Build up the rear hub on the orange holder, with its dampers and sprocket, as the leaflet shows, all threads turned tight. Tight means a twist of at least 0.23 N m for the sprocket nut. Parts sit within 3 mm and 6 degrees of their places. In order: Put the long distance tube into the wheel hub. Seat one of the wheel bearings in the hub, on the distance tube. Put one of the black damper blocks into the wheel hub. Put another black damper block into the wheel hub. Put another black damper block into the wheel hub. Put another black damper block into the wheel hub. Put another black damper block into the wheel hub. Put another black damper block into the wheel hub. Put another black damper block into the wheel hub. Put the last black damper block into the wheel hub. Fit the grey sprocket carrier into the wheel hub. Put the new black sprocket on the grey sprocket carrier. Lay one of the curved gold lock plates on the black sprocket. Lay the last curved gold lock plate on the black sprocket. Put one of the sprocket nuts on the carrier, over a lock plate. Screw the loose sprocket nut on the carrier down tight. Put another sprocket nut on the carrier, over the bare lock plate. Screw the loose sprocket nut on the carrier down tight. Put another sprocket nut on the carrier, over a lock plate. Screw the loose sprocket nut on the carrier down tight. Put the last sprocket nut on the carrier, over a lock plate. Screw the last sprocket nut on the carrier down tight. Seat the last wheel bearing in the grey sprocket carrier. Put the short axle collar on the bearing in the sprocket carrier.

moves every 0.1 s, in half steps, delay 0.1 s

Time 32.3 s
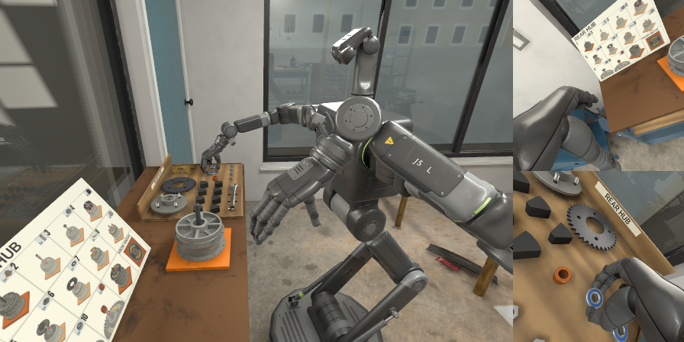C526 R444650562500600500408500461028t515525624i524568625m506567625r490540563l479539557e537587596 L514580357500600500597500524096t515512623i521394624m504394625r487393622l472396602e599570329

R499488498r500500497l501501497
R499474498
R500448487r500500497l500500498
R503424465t501512498l500500498
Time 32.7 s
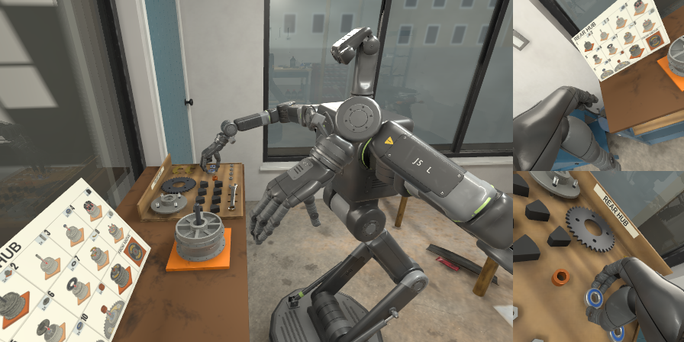C526 R444646561500600500408500461028t515525624i524568625m506567625r490540560l479540554e537583597 L514580357500600500597500524096t515512623i521394624m504394625r487393622l472396602e599570329

R505420430r500501497
R508440400502498499500
R509458379m500493498l500501499
R508462373500500500500t501514496i499493498m500492497r500501499
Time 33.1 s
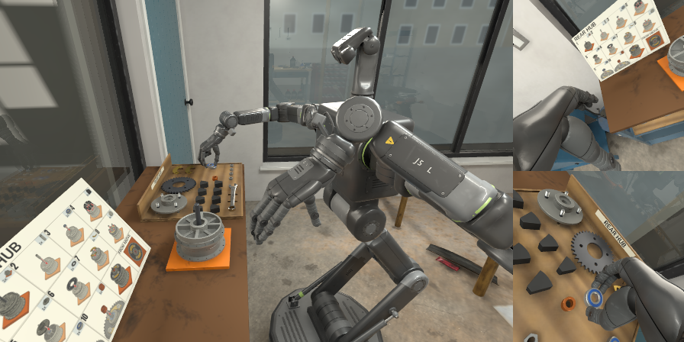C526 R446633543500600501408500460028t515525624i524568625m506567625r490541557l479540552e533590594 L514580357500600500597500524096t515512623i521394624m504394625r487393622l472396602e599570329

R508464373t501516496i499492498l500501499
R509464375t501517496m499491497r500501499l500501499
R510462372
R510464374r499501499
